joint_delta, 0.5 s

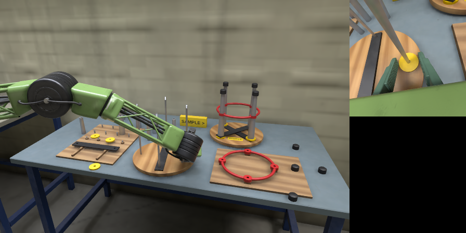R joints 11 79 44 60 68 65, 1192 -22 24, 22 77 -59, 96 -28 0, 49. Torso joints 655. Base. Camera 917 -926 584, 22 90 -37, 97 -25 -2

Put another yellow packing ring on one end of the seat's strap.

R501489508498502503505 B500500500
